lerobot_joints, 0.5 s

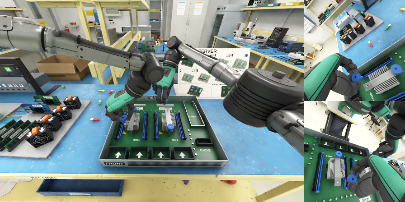R joints 100 4 -80 31 116 -114 -115, 556 -54 132, 0 2 -100, -86 51 1, 19, tips 15 28 124, 24 61 125, 7 62 125, -10 43 56, -22 42 51. L joints 132 17 -120 101 107 -103 160, 451 106 128, 0 0 -100, 0 -100 0, 19, tips 14 -29 124, 24 -63 125, 6 -63 125, -10 -43 56, -22 -41 51. Torso joints 220. Base. Camera 159 -1 433, 79 0 -61, 0 -100 0
{"right_j1.pos": 99.7, "right_j2.pos": 4.2, "right_j3.pos": -79.8, "right_j4.pos": 30.6, "right_j5.pos": 116.0, "right_j6.pos": -114.1, "right_j7.pos": -114.6, "right_grip.pos": 20, "right_thumb_x.pos": 15.1, "right_thumb_y.pos": 27.8, "right_thumb_z.pos": 124.3, "right_index_x.pos": 23.9, "right_index_y.pos": 61.3, "right_index_z.pos": 125.1, "right_middle_x.pos": 6.5, "right_middle_y.pos": 62.0, "right_middle_z.pos": 124.8, "right_ring_x.pos": -10.0, "right_ring_y.pos": 42.7, "right_ring_z.pos": 56.0, "right_little_x.pos": -22.0, "right_little_y.pos": 42.1, "right_little_z.pos": 51.1, "left_j1.pos": 132.0, "left_j2.pos": 17.4, "left_j3.pos": -119.8, "left_j4.pos": 100.8, "left_j5.pos": 107.1, "left_j6.pos": -103.1, "left_j7.pos": 160.2, "left_grip.pos": 20, "left_thumb_x.pos": 13.8, "left_thumb_y.pos": -29.2, "left_thumb_z.pos": 124.1, "left_index_x.pos": 23.5, "left_index_y.pos": -63.1, "left_index_z.pos": 125.2, "left_middle_x.pos": 5.7, "left_middle_y.pos": -63.3, "left_middle_z.pos": 124.5, "left_ring_x.pos": -9.9, "left_ring_y.pos": -42.9, "left_ring_z.pos": 55.9, "left_little_x.pos": -21.6, "left_little_y.pos": -41.4, "left_little_z.pos": 51.2, "t1.pos": 220.1, "forward.pos": 0.0, "left.pos": 0.0, "turn_left.pos": 0.0}

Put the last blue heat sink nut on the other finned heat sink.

{"right_j1.pos": 99.7, "right_j2.pos": 4.2, "right_j3.pos": -79.8, "right_j4.pos": 30.6, "right_j5.pos": 115.9, "right_j6.pos": -114.1, "right_j7.pos": -114.6, "right_grip.pos": 3, "right_thumb_x.pos": 16.0, "right_thumb_y.pos": 41.4, "right_thumb_z.pos": 120.9, "right_index_x.pos": 22.9, "right_index_y.pos": 56.0, "right_index_z.pos": 123.6, "right_middle_x.pos": 6.2, "right_middle_y.pos": 54.9, "right_middle_z.pos": 121.7, "right_ring_x.pos": -10.1, "right_ring_y.pos": 43.0, "right_ring_z.pos": 55.8, "right_little_x.pos": -21.3, "right_little_y.pos": 41.2, "right_little_z.pos": 51.1, "left_j1.pos": 132.0, "left_j2.pos": 17.5, "left_j3.pos": -119.8, "left_j4.pos": 100.9, "left_j5.pos": 107.1, "left_j6.pos": -103.1, "left_j7.pos": 160.2, "left_grip.pos": 4, "left_thumb_x.pos": 15.1, "left_thumb_y.pos": -42.2, "left_thumb_z.pos": 120.4, "left_index_x.pos": 22.4, "left_index_y.pos": -54.8, "left_index_z.pos": 122.7, "left_middle_x.pos": 5.7, "left_middle_y.pos": -59.1, "left_middle_z.pos": 122.8, "left_ring_x.pos": -10.1, "left_ring_y.pos": -43.2, "left_ring_z.pos": 55.6, "left_little_x.pos": -21.0, "left_little_y.pos": -40.6, "left_little_z.pos": 51.9, "t1.pos": 220.1, "forward.pos": -0.1, "left.pos": -15.2, "turn_left.pos": 0.0}
